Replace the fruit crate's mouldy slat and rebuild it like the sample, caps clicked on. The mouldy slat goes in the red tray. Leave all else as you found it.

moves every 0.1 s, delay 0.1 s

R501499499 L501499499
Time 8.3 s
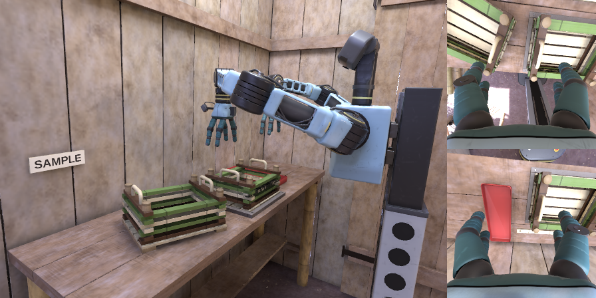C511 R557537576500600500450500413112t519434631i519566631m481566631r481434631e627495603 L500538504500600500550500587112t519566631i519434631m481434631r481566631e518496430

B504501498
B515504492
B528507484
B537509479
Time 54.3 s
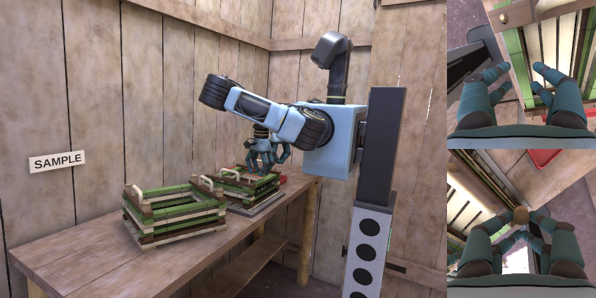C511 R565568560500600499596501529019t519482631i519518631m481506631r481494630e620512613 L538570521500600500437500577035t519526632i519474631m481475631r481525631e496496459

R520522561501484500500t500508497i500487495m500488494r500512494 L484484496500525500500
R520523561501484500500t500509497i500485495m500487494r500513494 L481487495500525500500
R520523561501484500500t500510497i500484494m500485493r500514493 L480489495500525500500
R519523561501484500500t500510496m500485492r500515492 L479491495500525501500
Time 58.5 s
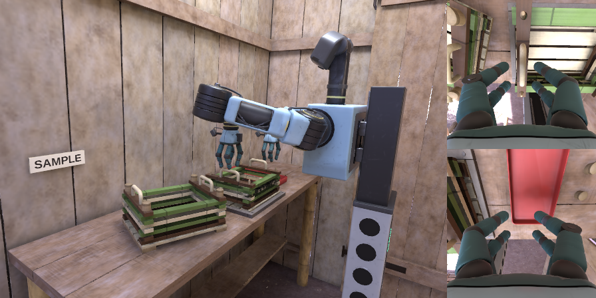C511 R561572594500600500557500582038t519473631i519527631m481527631r481472631e637517613 L508563515500600500557500582037t519527632i519473631m481474631r481526631e493504441

R464471443
R465474444
R467479447
R473489456
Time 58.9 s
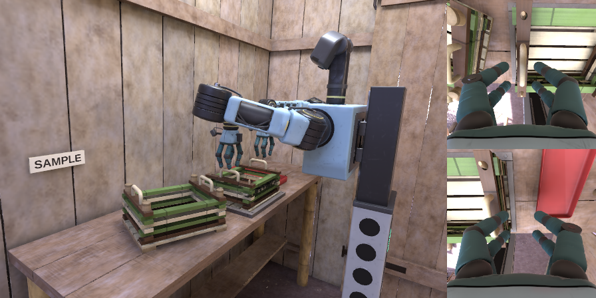C511 R549563576500600500557499582038t519473631i519527631m481527631r481472631e618511613 L508563515500600500557500582037t519527632i519473631m481474631r481526631e493504441

R480500468
R488506480
R495506490
hold
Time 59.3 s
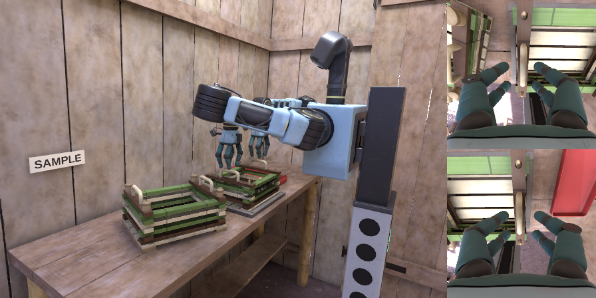C511 R543562565500600500557500582038t519473631i519527631m481527631r481472631e605509610 L508563515500600500557500582037t519527632i519473631m481474631r481526631e493504441

hold
hold
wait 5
R501508499 L502508500
R501518499 L502518500
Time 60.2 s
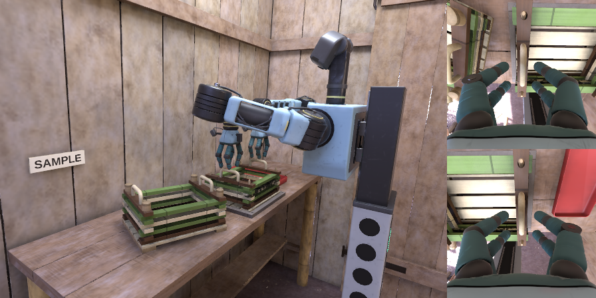C511 R543563565500600500557500582038t519473631i519527631m481527631r481472631e605509610 L508563515500600500556500583037t519527632i519473631m481474631r481526631e493504441

R501530499 L502530501
R501535499e498511501 L502536500
R501533500 L502533500
R501525499t500504500i500495500m500495500r500505500 L501526499t500494500i500505500m500506500r500494500
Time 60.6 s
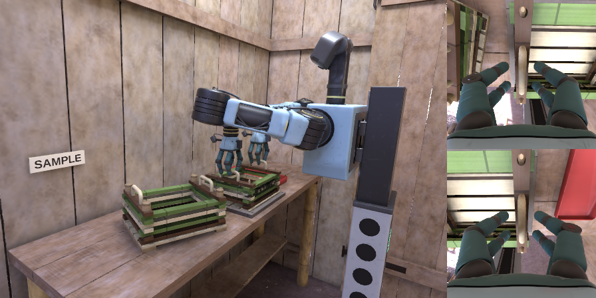C511 R543571565500600500557500582038t519473631i519527631m481527631r481472631e604512610 L508571516500600500556500583037t519527632i519473631m481474631r481526631e492507442

R501515499 L501515499
R501508499t500504500m500495500r500505500 L501508499t500494500i500505500m500506500
Rt500504500i500495500m500495500r500505500 Lt500494500i500505500m500506500r500494500
Rt500504500m500495500r500505500 Lt500493500i500505500m500506500r500494500
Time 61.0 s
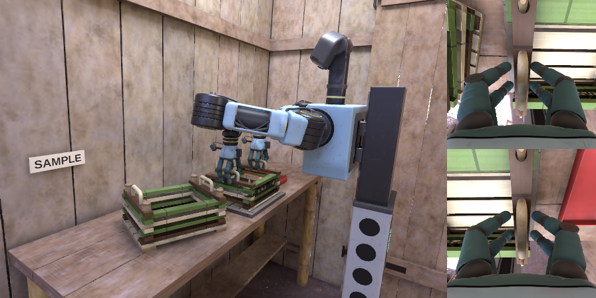C511 R543578565500600500557500582030t519477631i519523631m481523631r481477631e604514610 L508578516500600500557500582028t519521632i519477631m481479631r481521631e491510442

Rt500504500i500496500m500495500r500505500 Lt500499499i500505500m500501500r500494500
Rt500504500i500496500m500500501r500505500 Lt500495498i500505499m500506498r500495498
Rt500502500i500496499m500496499r500504499 Lt499489496i500514495m500516494r500486495
R501498500t500508497i500487495m500485494r500513495 L500499499t500483494i500522491m500524490r500478490
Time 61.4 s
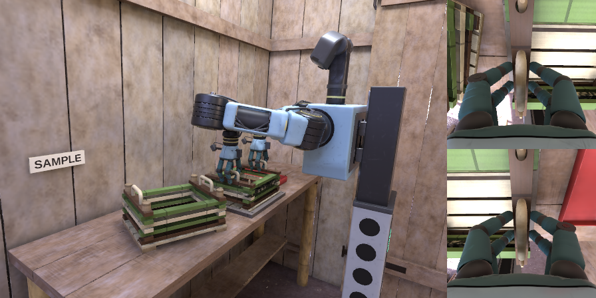C511 R543578565500600500557500582023t519481631i519520631m481520632r481481631e604514610 L509578516500600500557500582022t519518631i519480632m481480632r481518632e491510442

R501492500t500513495i500478491m500476490r500521491 L501493500t500482493i500525489m500527488r500476489
R501484500t500515494i500476490m500475489r500523490 L501485499t500483493i500524489m500526488
R501477499r500523490 L501477499
R502472500501501500500 L499472499
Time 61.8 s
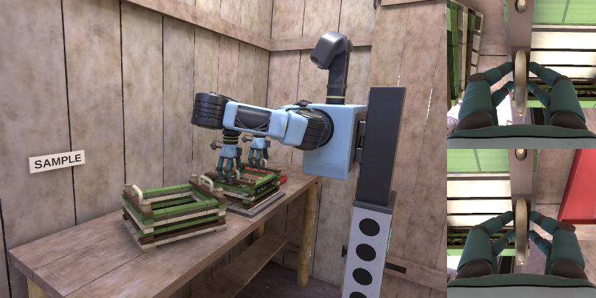C511 R543574565500600500557500582020t519482630i519518631m481518631r481482631e604513610 L509574516500600500557500582020t519517631i519481631m481481631r481517631e492508442

R505472504501505500500 L493468498
R510475510500509500500 L483466497
R518480520500514500500 L466470495500500500500
R525485529500517500500 L451477493
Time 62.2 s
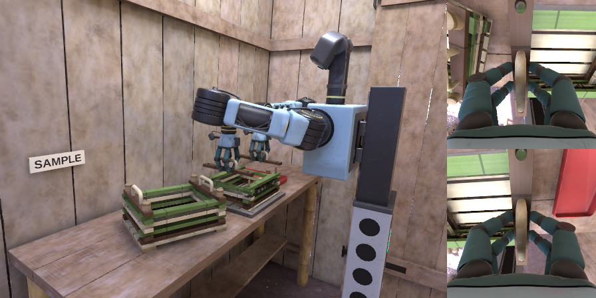C511 R544567567500600500562500579020t519482630i519518631m481518631r481482631e606510610 L505565515500600500557500582020t519517631i519481631m481481631r481517631e492506440

R530491536500519500500 L440485492
R533495538500520499500 L437490491500497500500
R534500539500521499500 L441494491500491501500e500501498
R534502539500521499500 L446496492500483501500e500499501
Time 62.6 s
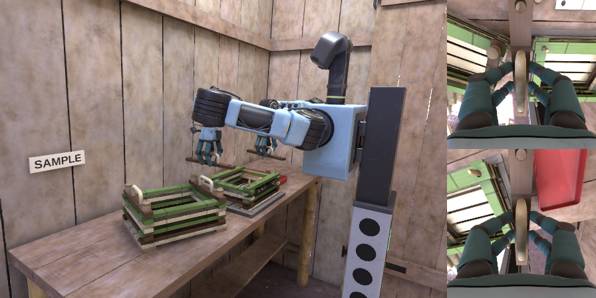C511 R554564578499600500577501564020t519482630i519518631m481518631r481482631e620511613 L486560513501600500555499583020t519517631i519481631m481481631r481517631e493506436

R534506539500521499500 L450496493500478501500e500498504
R534508539501521499500 L452497493500475501500
R533511538501521499500 L452497493500475501500
R533514537501521500500 L452497493499474501500
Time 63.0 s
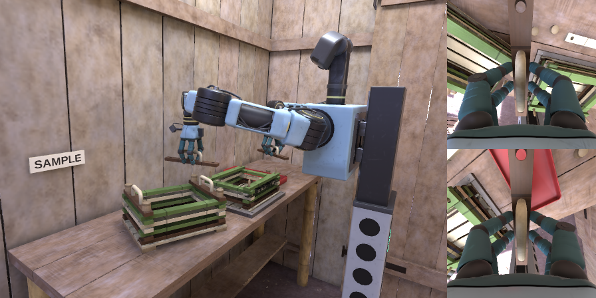C511 R564566591500600500590500544020t519482630i519518631m481518631r481482631e636514613 L470559510501600501534499594020t519517631i519481631m481481631r481517631e493506437

R532517536500521500500 L452497493499474501500
R532519536500521500500 L453497493500474501500
R531520536501521499500 L453500493500474501500
R531521536501521499500 L454504493500474501500
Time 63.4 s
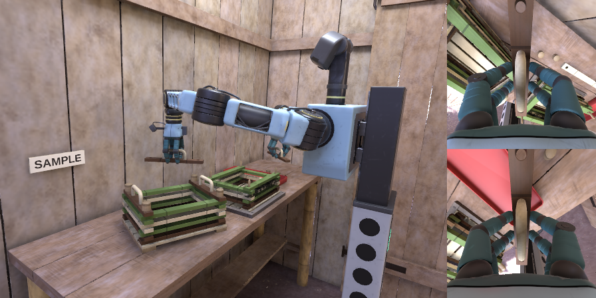C511 R574571604499600499598501521020t519482630i519518631m481518631r481482631e650518609 L454558508501600500506500600020t519517631i519481631m481481631r481517631e492506441

R531521535501521499500 L456513493500474501500
R531521535500521500500 L460521494500474502500
R531521535501521500500 L469531495499474502500
R531521535501521500500 L477538496499474501500
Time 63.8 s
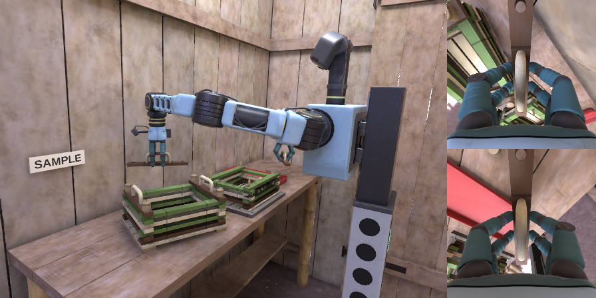C511 R584579615500600499600500497020t519482630i519518631m481518631r481482631e659521605 L440562506501600501477500597020t519517631i519481631m481481631r481517631e491509448

R531521535501521500500 L487544498500475501500
R530521535501521500500 L493548499500475501500
R530522535501521500500 L498549499500475501500
R529524534501520499500e506504495 L500549499500474501500
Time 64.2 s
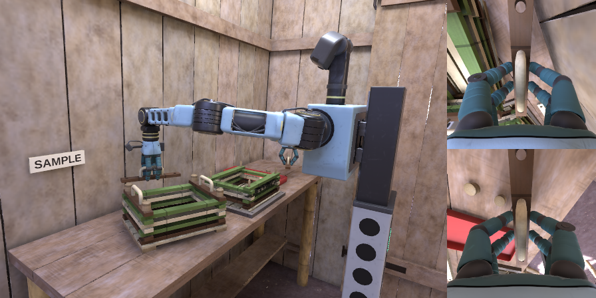C511 R594586627500600500596500474020t519482630i519518631m481518631r481482631e665522601 L435577506501600500451500587020t519517631i519481631m481481631r481517631e491515453

R528527531500520499500 L501548499500474501500e500519507
R525529528500520500500 L501547499500475501500
R520530521501518500500 L501544499500476500500
R514529514501515500500 L501541498500479500500
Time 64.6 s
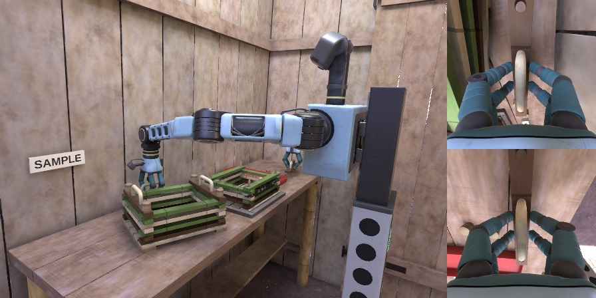C511 R602595638500600499588500453020t519482630i519518631m481518631r481482631e667522600 L435592506500600500428500570020t519517631i519481631m481481631r481517631e491521455

R507523507501510500500 L501532498500485500500
R503517502 L501522498
R501509500 L500511499
hold
